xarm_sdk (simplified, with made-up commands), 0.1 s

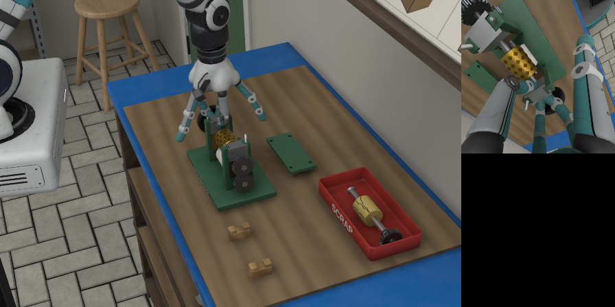R 451 271 121, 1 -1 -100, -23 97 -1, 17, tips 0 -17 144, 96 -31 143, 6 15 144, -6 15 144, -89 -29 145. Base. Camera 362 -1067 986, 7 81 -58, 99 -12 -6
arm.set_servo_cartesian([450.6, 271.0, 121.4, -179.3, 0.4, -166.9])
arm.set_gripper_position(90)
arm.move_thumb(0.0, -16.6, 144.4)
arm.move_index(95.5, -31.3, 142.8)
arm.move_middle(6.0, 15.1, 143.9)
arm.move_ring(-5.5, 15.2, 144.0)
arm.move_little(-89.2, -29.0, 145.4)
base.move(0.0, 0.0, 0.0)

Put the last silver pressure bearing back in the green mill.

arm.set_servo_cartesian([449.0, 270.6, 113.7, -179.3, 0.1, -167.0])
arm.set_gripper_position(123)
arm.move_thumb(0.0, 22.3, 110.2)
arm.move_index(100.0, -32.0, 139.6)
arm.move_middle(-10.4, -15.0, 117.2)
arm.move_ring(11.2, -15.1, 116.6)
arm.move_little(-88.9, -28.8, 145.5)
base.move(0.0, 0.1, 0.0)
